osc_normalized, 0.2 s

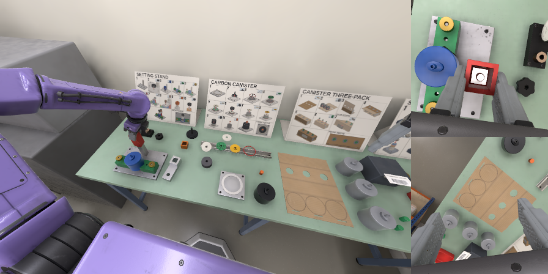R 352 -330 417, 0 0 -100, 64 77 0, 94. L 455 435 178, -1 42 -91, 100 3 0, 36. Base. Camera 126 19 648, 63 16 -76, 24 -97 0

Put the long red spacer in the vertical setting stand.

[0.000, 0.000, 0.000, 0.000, 0.000, 0.000, -1.00, -0.004, -0.001, -0.178, 0.000, 0.000, 0.000, 0.45, 0.000, 0.000, 0.000]
